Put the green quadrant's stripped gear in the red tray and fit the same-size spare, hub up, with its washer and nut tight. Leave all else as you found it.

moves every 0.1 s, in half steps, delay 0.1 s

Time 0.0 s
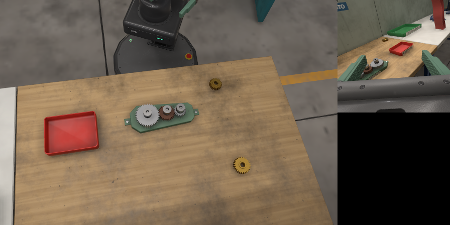C568 R512674411441507420420508560110e491607492

hold
B500504500
B501515499
B502531498
B503545497
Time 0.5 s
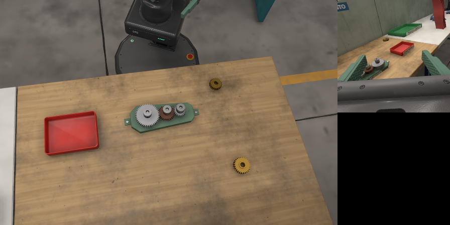C568 R515674410441507420420508560110e494607491

B503554497
B503558497
B503558497
B503555497
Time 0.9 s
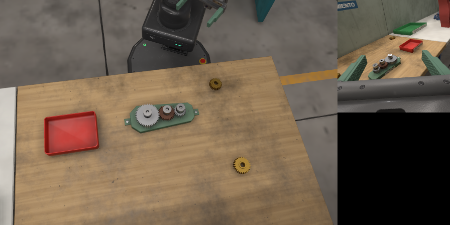C568 R537674401440507420421508560110e514607484

B503547497
B502534498
B501519499
hold
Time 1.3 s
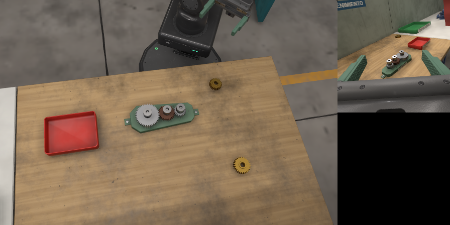C568 R554674395439507421421508561110e533607477

hold
R498500500
hold
hold
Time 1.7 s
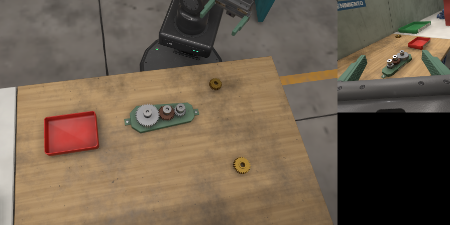C568 R553674395439507421421508561110e534607476

hold
R492502494493510486496
R485506489487520469490
R479510483480530455500
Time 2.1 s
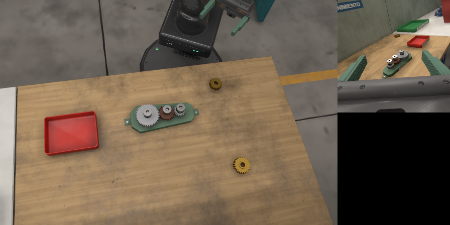C568 R552674394436509424425515564110e535607476

R475512483474536449483
R475512483470540447500
R475514483468542447494
R477516483466542449500
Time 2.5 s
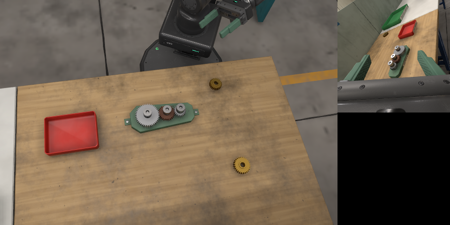C568 R547677391423522440457552574087e541606474

R479516485466544453493
R479516485464546456500
R479516485462546458494
R481516485462548460500
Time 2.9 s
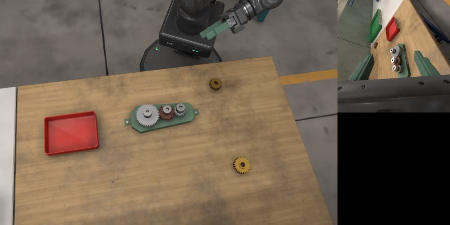C568 R543680387416536459504578562074e547606470

R483518487462550462494
R485518485460550464500
R485518485461552468494
R485516483461552470500
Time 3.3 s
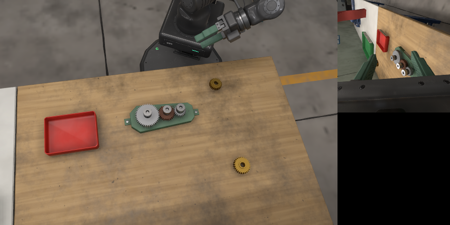C568 R539684384417551478545585528062e551606465

R485516481461554470494
R487518481461556472500
R487518481461556474493
R487516479461558476500
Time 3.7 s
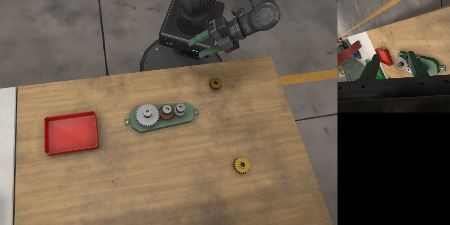C568 R536688380424564494564574481049e553607459

R487514479461560478494
R489516476463560480500
R489514476465560480494
R487514473465560482500
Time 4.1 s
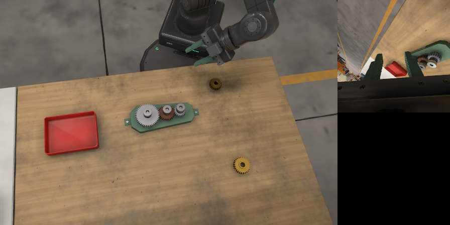C568 R534692375436576506555552435037e555607452

R487512471465562482500
R487512471467564483500
R485510469469564483500
R484510467469564483500
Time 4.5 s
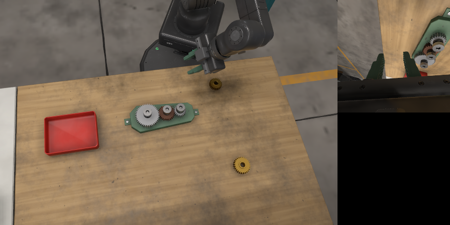C568 R531694368451586513522526406037e554608446

R482508467471566485497
R480506465473568485500
R478506463473568485500
R478504461475568485500
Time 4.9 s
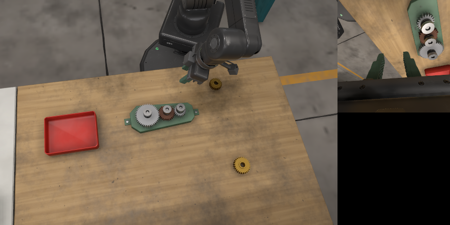C568 R527696360468594514474506403037e552610439

R476502461477568485500
R474500459477568485500
R472498459477568485500
R468496459481568485500
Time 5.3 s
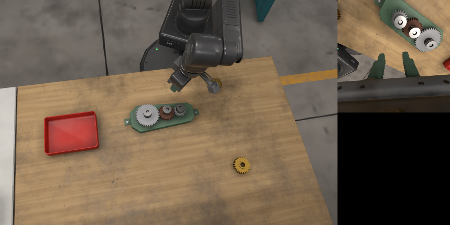C568 R522697351486598509430497428034e548612433

R466496459483566485500
R472496465485554487500
R481496477490538490500
R490496490494520494500
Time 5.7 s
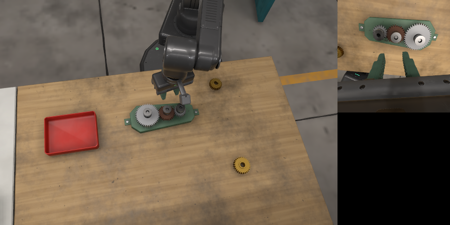C568 R516696343499600502406499466034e544614428

hold
hold
hold
hold
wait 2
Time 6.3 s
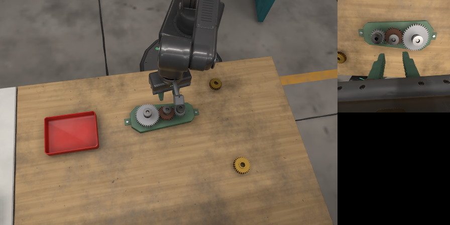C568 R515696342500600500404500471034e543614427

R500496504
hold
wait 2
R502518498
R502538494
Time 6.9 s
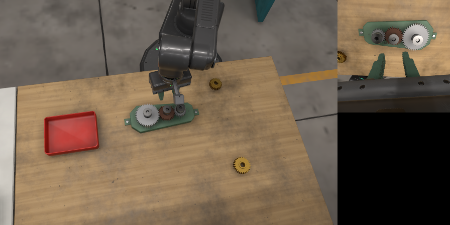C568 R515696342500600500404500471034e543614428

R504558490
R503566488
R504564492500500502500
R502552498
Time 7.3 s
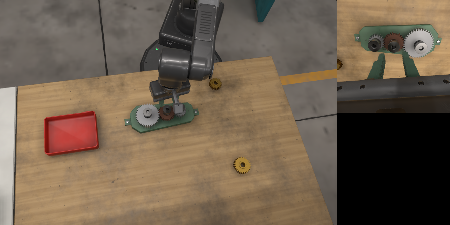C568 R515707340500600500404500471034e542616422

R502536500
R500524502
R500518502
R500514502
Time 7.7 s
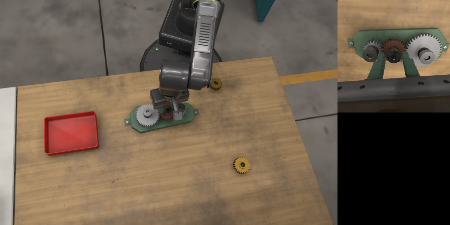C568 R516716339500600501404500471034e542618419

R500508502
hold
hold
R500498502500500500466
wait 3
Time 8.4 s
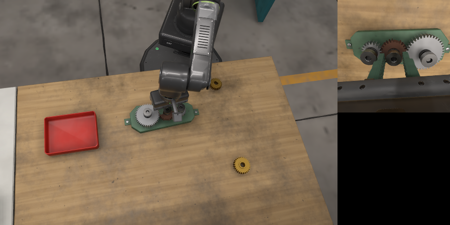C568 R516718339500600500404500471034e542618418

hold
hold
hold
hold
R500498502500478500500
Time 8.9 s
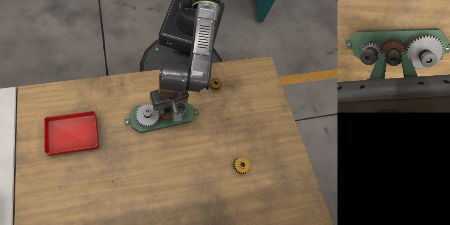C568 R516718339499600500404500471029e542618418

R500498502500450500500
R500498502500422498500
R500498502500404498500
R500498502500394500500
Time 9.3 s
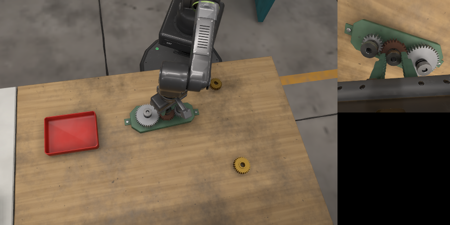C568 R516718339500600500425500434029e542618418

R502498502500392500500
R502498502502392500500
R502498504502392500500
R502498504502392498500
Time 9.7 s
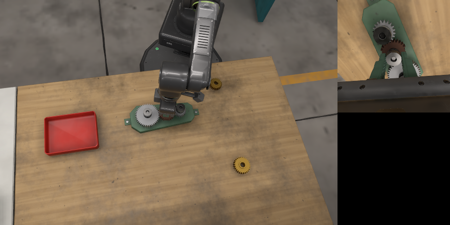C568 R515718339499600500495500400029e542618418

R502498504502392498500
R502498504502392500500
R502498504502392500500
R500498504502392500500
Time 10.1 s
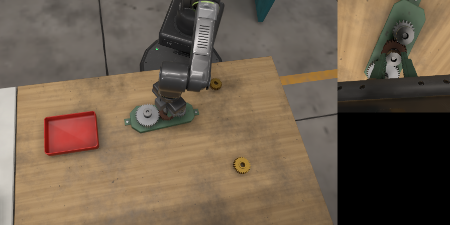C568 R515718339499600500569500427029e542618418

R500498506502392500500
R500498506502392500500
R500498506502392500500
R500498506502392500500
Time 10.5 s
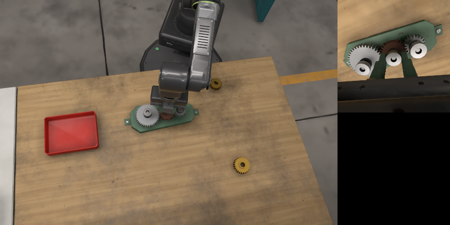C568 R516718339500600500600500499029e542618418

R500498506502392500500
R500498506502392500500
R498498506502392500500
R498498506500392500500
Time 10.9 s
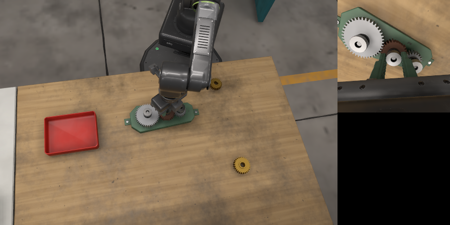C568 R516718339500600500570500571029e542618418

R498498504500392500500
R498498504502392500500
R498498504502392500500
R498498504500392500500
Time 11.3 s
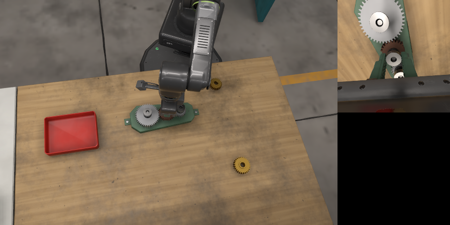C568 R516718339500600500498500600029e542618418

R498498504500392500500
R498498504500392500500
R498498502500398500510
R498498502500434500506
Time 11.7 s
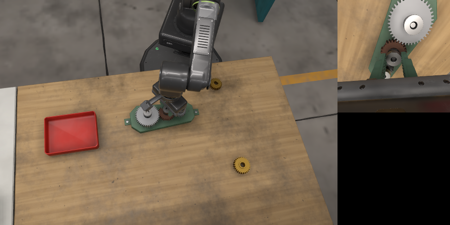C568 R516718339500600500427500568029e542618418

R498498502500474500500
R498498502500494500500
hold
hold
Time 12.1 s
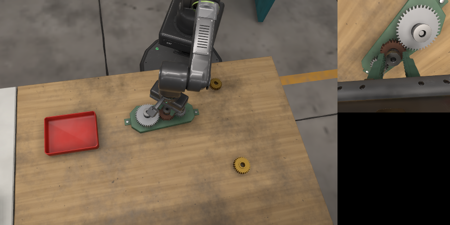C568 R515718339500600500414500551035e542618418

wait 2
R500500502500546500500
R500500502500594500500
R500498502500612500500
R500498502500612502500
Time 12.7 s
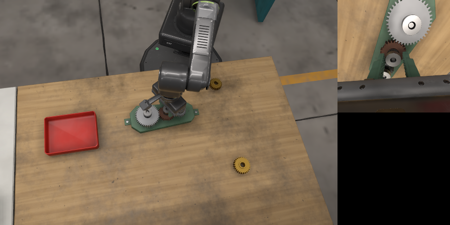C568 R516718339500600501444500583035e542619418

R500498502500612502500
R502500502500612500500
R500498502500614500500
R500498502500614500500
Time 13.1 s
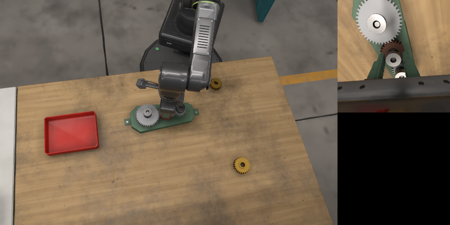C568 R516718339500600501524499597035e542618418

R500498502500612500500
R500500502500612502500
R500498502500612502500
R500498502500612500500
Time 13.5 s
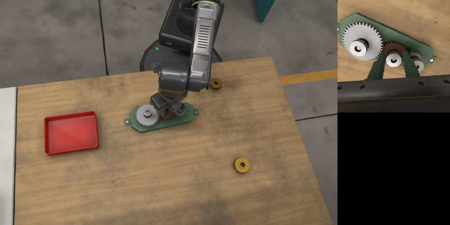C568 R516718339500600501588500547035e542619418

R500498502498612500500
R500500502500614500500
R500498502500614500500
R500498502500612500500
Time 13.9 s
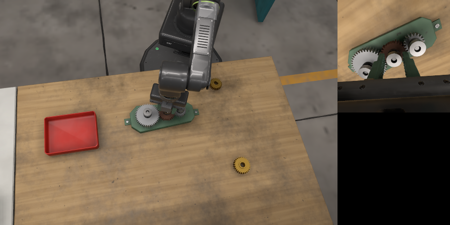C568 R516718339500600501594500465035e542618418

R500498502500612500500
R500500502500612500500
R500500502500612502500
R500498502500614502500
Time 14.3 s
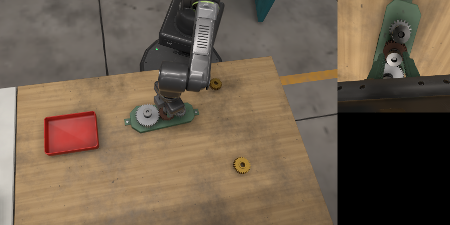C568 R516718339500600501538501407035e542619418

R500498502498614500500
R500498502498612500500
R500498502500612500500
R500498500500612500500
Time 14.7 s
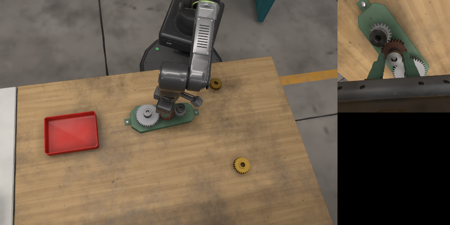C568 R516718339500600500456500410035e542618418

R500500502500612500500
R500500502500606502489
R500498502500564502500
hold
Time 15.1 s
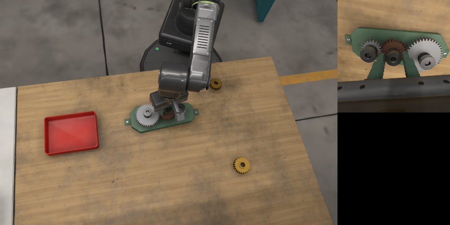C568 R515718339500600501406500467035e542619418

R500498502498500500500
R500498502498488500500
R500498502500450500500
R500498502500410500492
